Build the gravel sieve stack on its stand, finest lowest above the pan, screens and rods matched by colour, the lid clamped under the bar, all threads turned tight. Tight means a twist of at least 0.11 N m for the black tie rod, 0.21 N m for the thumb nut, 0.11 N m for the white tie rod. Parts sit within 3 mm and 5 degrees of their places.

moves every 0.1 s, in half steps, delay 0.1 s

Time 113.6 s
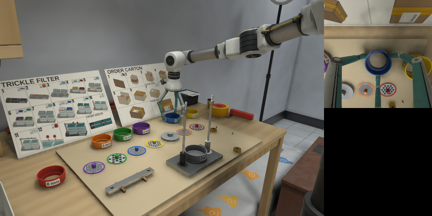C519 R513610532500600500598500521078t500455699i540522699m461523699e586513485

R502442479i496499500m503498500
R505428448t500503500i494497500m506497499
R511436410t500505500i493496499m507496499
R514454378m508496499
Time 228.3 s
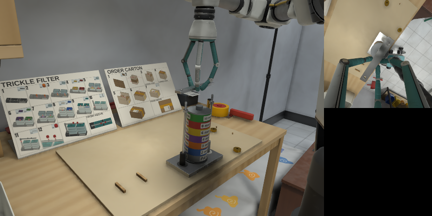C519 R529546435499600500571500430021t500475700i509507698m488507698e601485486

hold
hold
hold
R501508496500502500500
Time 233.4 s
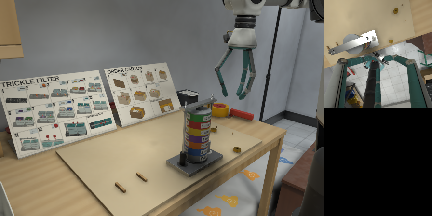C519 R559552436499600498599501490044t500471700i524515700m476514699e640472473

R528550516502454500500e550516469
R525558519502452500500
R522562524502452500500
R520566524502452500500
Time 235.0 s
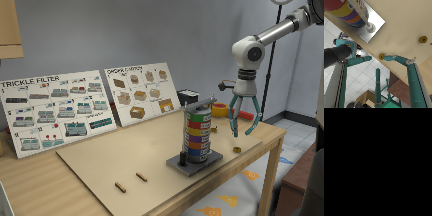C519 R573594454500600499557500582044t500471700i524515700m476514699e647473468

R514548517502466500500e488510509
Re493504506
R505512503500490500500
hold
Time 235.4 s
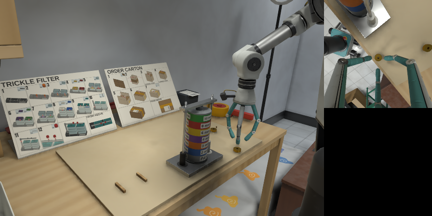C519 R575601457500600500541500591044t500471700i524515700m476514699e644474470

hold
hold
R498510498
R497524497
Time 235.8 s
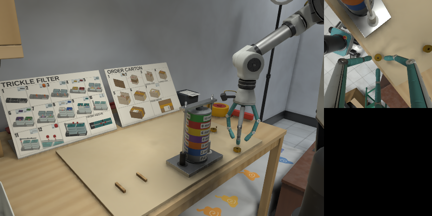C519 R575602457500600500540500592044t500471700i524515700m476514699e644474471

R497540497
R499550496t500503500i497498500m502499501
R500550498t500506500i496497500m507496501
R502542498i496497500m504498500
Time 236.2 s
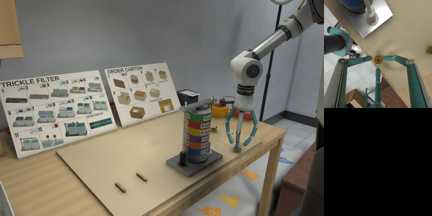C519 R575608457500600500540500592041t500473700i523514700m477513700e640476473

R501526496t500506500i496497500m505497500
Rt500505500i495497500m504498500
Rt500504499i496497499m506497499
Rt500509497i489494496m512493496
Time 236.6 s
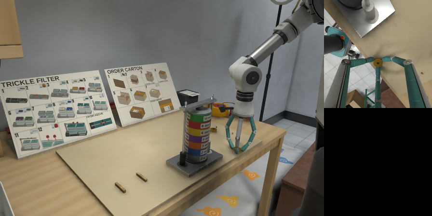C519 R575613457500600500540500592027t500480700i518510700m483510700e636478475

R500498498
R500498498i490495497
Rt500509497i488494496m513492495
Ri487493496m514492495
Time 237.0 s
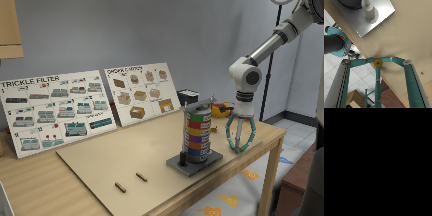C519 R575613457500600500540500592024t500482699i516509699m484509699e636478475

R500498498
Rt500510497i486492495m515491494
hold
R500498498
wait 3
R500494498
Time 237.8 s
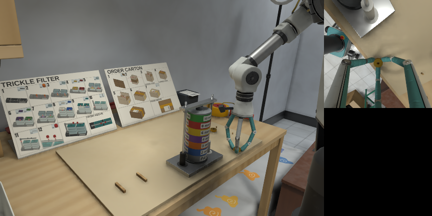C519 R575613457500600500540500592024t500482698i516509699m484509699e636478475

R500476498e520494489
R499452496e538486479
R499416494e558478465
R495388487500498500500e566472457
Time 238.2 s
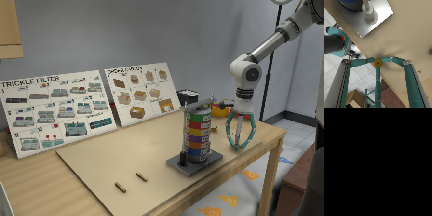C519 R574609457500600500540500592024t500482698i516509699m484509699e638477474

R485372470500490500500
R475370452500482500500i485493495m516490494
R466374436500476500500t500511497i484492494m517490493
R459378427500474500500e507498494
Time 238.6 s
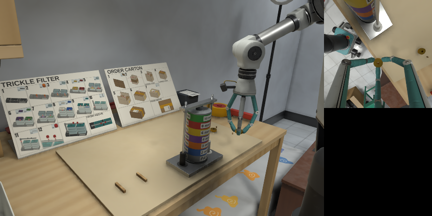C519 R572589453500600500535500594023t500482698i516509699m484509699e647473468

R457382423500472500500e493508506
R455382424500472500500e475516516
R444386430500470500500e448522532
R431390437500470498500
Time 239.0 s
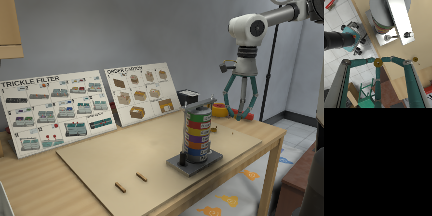C519 R565570441500600500520500598023t500482698i516509699m484509699e646473469

R412402452500468498500m517489493
R392416466500468498500
R375434480500470500500
R366448488500472500500
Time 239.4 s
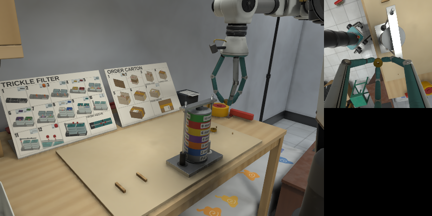C519 R551555434500600500503500600023t500482699i516509699m484509699e629478479

R363464483500478500500
R367476474500482500500e347520523
R390490467e369510510
R417496465e407508504
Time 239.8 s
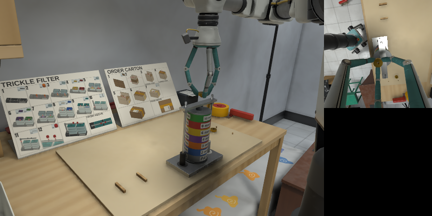C519 R529550432501600500490501600023t500482699i516509699m484509699e601483486

R454500475e451506500
Re484504500
R496500493500500502500
hold
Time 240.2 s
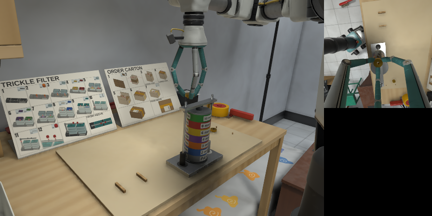C519 R521550429501600500489500599023t500482699i516509699m484509699e587484486

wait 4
Ri484493495m518490493
R503498497
hold
hold
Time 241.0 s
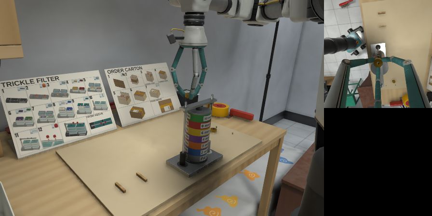C519 R521550428500600500489500599023t500482699i516509699m484509699e587484486

hold
hold
R492500492t500510498i485493495m517491494
R484502485
R482508483
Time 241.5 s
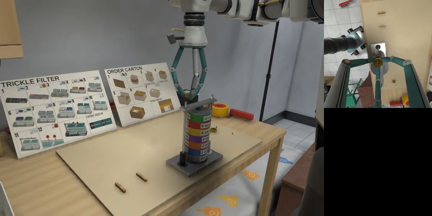C519 R520550428500600500489500599023t500482699i516509699m484509699e587484486

R484510485t500509497i487494495m515492494
R492510490t500507498i489495497m513493496
R499506494t500506498i490496497m512494496
R501506496i491496497m511494496
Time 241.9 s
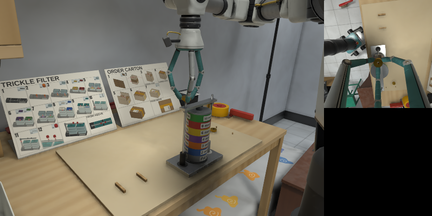C519 R518552426501600500489500599024t500482699i516509699m484509699e583485485

R502506498t500505498
Rm510494496
Rt500506499i490496497m512493496
Rt500509498i487494496m515492495
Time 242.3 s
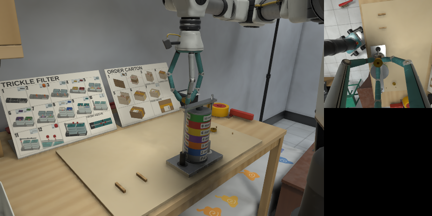C519 R518553426501600500489500599024t500482699i516509699m484509699e583486485

Rt500511497i484493495m518490494
Rt500510497i486493495m516491494
Rt500508498i488494496m515492495
R501500496t500506498i490496497m512493495
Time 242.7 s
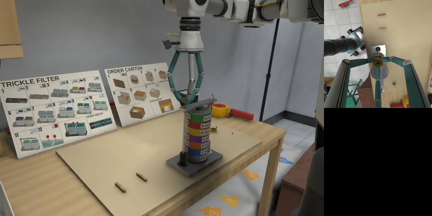C519 R518553426500600500489500599024t500482699i516509699m484509699e583486485

R501506496i491496497m512494496
R501512496i491497497m511494496
R501514496i490496497m512494496
R502512498500524500500t500508498i488495496m514492495
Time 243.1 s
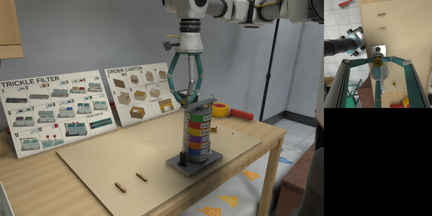C519 R518555426500600500489500599024t500482699i516509699m484509699e583486485

R502506498500566500500t500505499i491496497m511494496
R502502498500606500500
R502500498500630500500t500506498e510494500
R500500498500640500500i490497497
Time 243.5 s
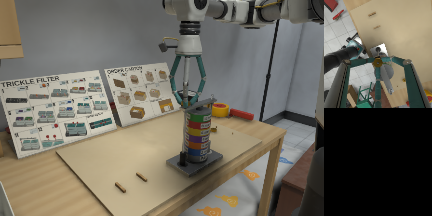C519 R518556426500600499525500597024t500481699i517509699m485509699e583487485

R500500498500644500500t500507498i489497497m511493496
R500500498500644500500t500510497i485495495m515490494
R500498498502644500500t500512497i483493494m518489493
R502498498502644500500
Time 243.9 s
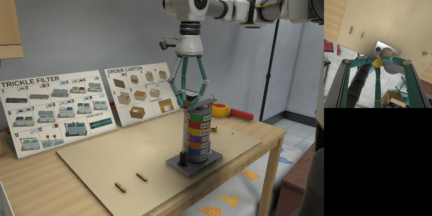C519 R518556426500600499586500551024t500482699i516509699m484509699e583486485

R502498498502644500500
R502500498500644500500t500508498i486495496m515490494
R502498500500644500500t500505499i490497498m511492496e515498501
R502498500500644500500
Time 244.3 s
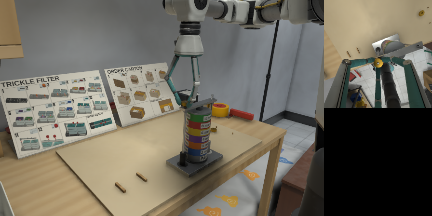C519 R518556427500600500597500474023t500482699i516509699m484509699e583487485

R502498498500644500500i489497497
R502500498500644500500t500504499i492498498m510493497
R502498498500644500500e508496500
R502498498502644500500t500503499i493498498m508494497
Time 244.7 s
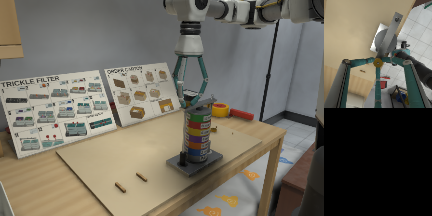C519 R518556427500600499549500413024t500482699i516510699m484509699e584487485

R502498498502644500500m509494497
R502500498500644500500t500504499i492497497
R502498498500644500500t500503499i493498498
R502498498500620500500t500505499i490497497m510492496
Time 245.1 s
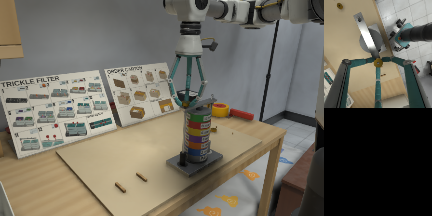C519 R518556427500600500472500404025t500482699i517510699m484510699e583487485

R502498498500578500500t500506498i488496496m512491495
R502498498500538500500t500507498i487495496m513490495
hold
R502498498t500507498i486495496m513490495
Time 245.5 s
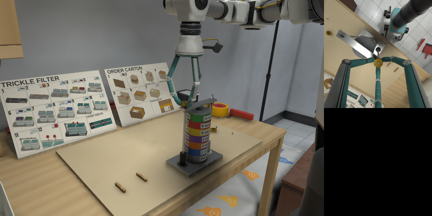C519 R518556427500600500434500425024t500482699i517510699m484509699e584488485

hold
Rt500505498i490496497m510493496
R502498498500498500500t500502500i497499499m503498499
R502498498500490500500t500499500i501500500m500501500
R502498498500454500500t500499500i501501500m499501500e511490502
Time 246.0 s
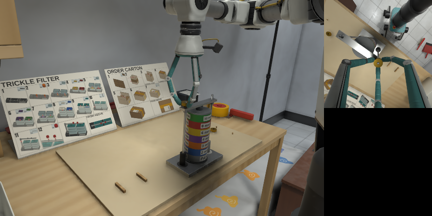C519 R518556427500600500434500425025t500482699i517510699m484510699e584488485

R502498498500412500500t500498500i502501500m498501500
R502498498500380500500t500497500i502501500m498501500
R501498496500366500500t500497500i502501500m498501500
R501498496500360500500
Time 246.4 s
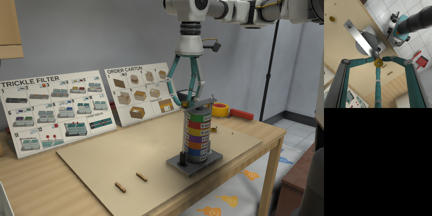C519 R518556427500600500466500406030t500479699i519511699m482511699e584487486

R501498496500360500500
R501498496500358502500t500499500m499501500
R501498496500360502500i501500500e513496501
R501498496500360502500t500499500m499500500
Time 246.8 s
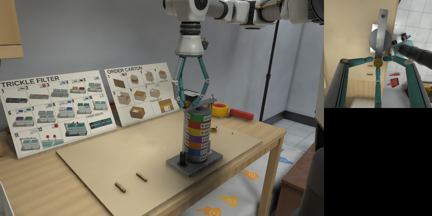C519 R518556427500600500541500409033t500477699i520512699m480512699e584487485

R502498498500360500500m499500500
R502498498500358500500t500499500
R502498498500358500500
R501498496500358500500e506494501
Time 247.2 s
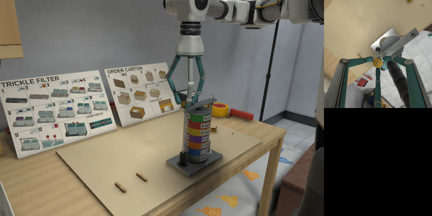C519 R518556427500600499593500464035t500476699i521512699m479512700e584487485

R501498496500360500500
R501498496500360502500
R501496496500360502500
R502498498500360500500
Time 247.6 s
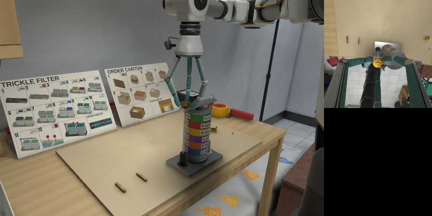C519 R518556427500600499592500540036t500476699i521512699m479512700e583487485

R502498498500360500500
R501498496500360500500e508496500
R501498496500358500500
R501496496500358500500
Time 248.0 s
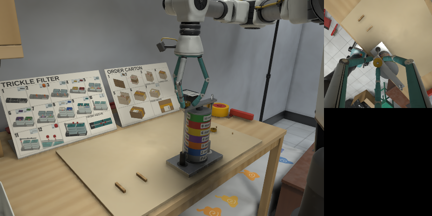C519 R518556427500600500538500593036t500476699i521512699m479512700e583487485

R502498498500358500500
R502498498500360500500
R502498498500360500500
R502498498500360500500e511496502
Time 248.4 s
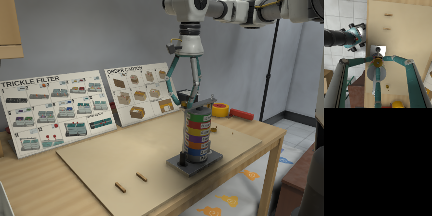C519 R518556427501600500461500592036t500476699i521512699m479512700e583487485

R501498496500360500500
R501498496500360500500
R501496496500358500500t500502500i498499500m503498500
R502496498500358500500t500504500i496498500m504497500
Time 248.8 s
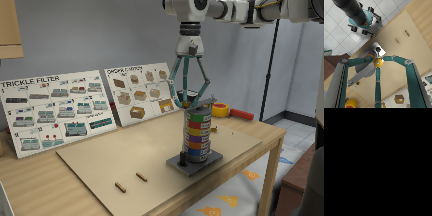C519 R518556427500600500408500539036t500476699i521512699m479512700e583487485

R502496498500366500500m504497500e511492502
R502498498500404500500t500504500i497498500
R501498496500456500500t500505498i492495497m509495497
R501498496500526500500t500513496i481489493m519490493
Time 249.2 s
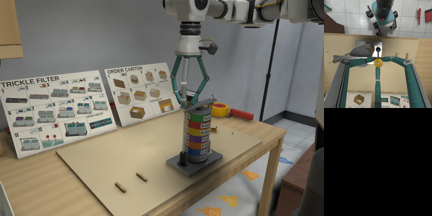C519 R518556427500600500405500468027t500480699i518510699m483509700e583486485

R501498496500582500500t500513495i481489492m520490492
R501498496500618500500t500512496i482490493m518491493
R501496496500634500500t500511497i483491494m517491494
R501496496500638500500
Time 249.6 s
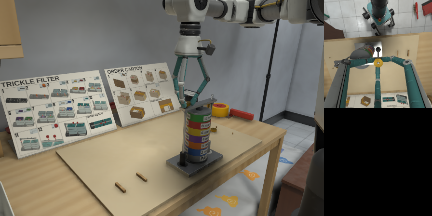C519 R518556427500600500400500495023t500482698i516509699m485508699e583486486

R501496496500640500500m516492494
R501498496500642500500t500510497e513496501
R501498496500642500500
R502496498500642500500i484492494m515492494
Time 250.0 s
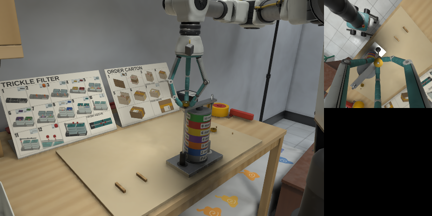C519 R518556426500600500425501566023t500482698i516509699m485508699e583487485

R502496498500642500500
R502496498502642500500
R502498498502640500500
R499498496502640500500e509494502
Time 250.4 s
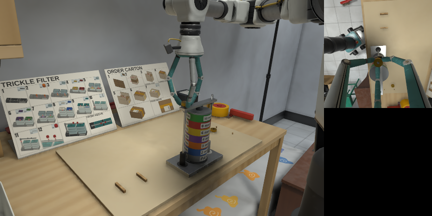C519 R518556426500600499493501600023t500482698i517509699m485507699e583487485

R500498498500640500500
R500496498500642500500
R502496498500642500500t500511497i483491494m517492494
R502496498502642500500t500513496i480490493m519491493
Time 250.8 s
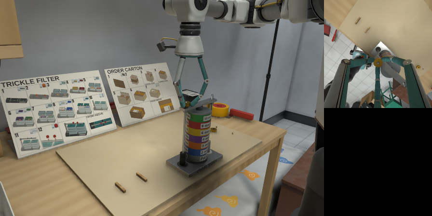C519 R518556426500600499565500576023t500482698i516509699m485507699e583486485

R502498498502642500500t500515495i478488491m522489491
R502498498502642500500t500516495
R502496500500642500500t500515495
R502496500500640500500e513492501
